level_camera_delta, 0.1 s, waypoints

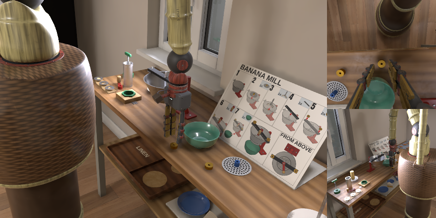R 69 605 928, 0 100 0, -58 0 82, 44. Base. Camera 665, 2 48 88, 100 -5 0

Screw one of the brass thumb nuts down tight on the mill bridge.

R503531502500500500500 B501499500
